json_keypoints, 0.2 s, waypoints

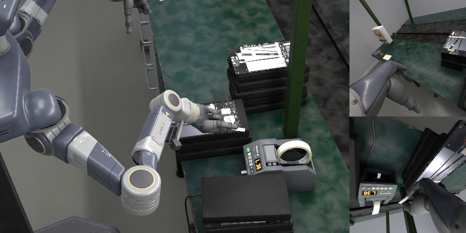R 584 -264 162, 88 -44 -19, 9 54 -84, 2, tips 15 35 125, 16 61 125, 6 44 70, -10 40 62, -22 39 55. L 469 140 335, 11 -20 -97, -78 -63 4, 96, tips 15 12 123, 21 -106 124, 4 -106 125, -13 -107 122, -28 -104 102. Camera 18 -1316 1386, 25 67 -70, 91 -41 -7
{"right": {"points": [478.6, -211.8, 184.3, 583.2, -270.1, 171.1, 585.2, -258.1, 152.6], "thumb": [14.9, 35.3, 124.5], "index": [15.6, 61.4, 124.5], "middle": [6.2, 43.5, 70.0], "ring": [-10.0, 40.4, 61.9], "little": [-21.7, 39.3, 55.4]}, "left": {"points": [456.2, 163.9, 452.0, 423.9, 103.9, 337.4, 514.0, 176.7, 332.6], "thumb": [15.0, 12.0, 123.1], "index": [21.1, -105.7, 124.2], "middle": [4.0, -106.2, 125.3], "ring": [-12.6, -106.9, 121.6], "little": [-28.2, -104.4, 102.2]}}

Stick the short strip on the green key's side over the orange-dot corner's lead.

{"right": {"points": [492.9, -181.2, 201.5, 591.6, -247.6, 182.1, 596.7, -231.4, 166.3], "thumb": [15.1, 36.0, 124.5], "index": [15.0, 63.8, 124.6], "middle": [6.2, 43.6, 71.8], "ring": [-10.0, 40.3, 63.2], "little": [-21.6, 39.8, 58.1]}, "left": {"points": [455.8, 164.0, 452.0, 423.6, 103.9, 337.5, 513.8, 176.7, 332.7]}}
